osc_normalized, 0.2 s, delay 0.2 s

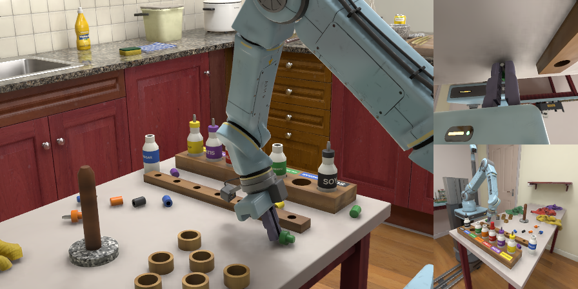R 448 -52 20, -34 -6 -94, 19 -98 0, 6. Camera -103 737 506, 63 -71 -31, -76 -65 -3

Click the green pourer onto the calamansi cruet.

[0.079, -0.121, 0.127, 0.183, -0.070, 0.111, 1.00]
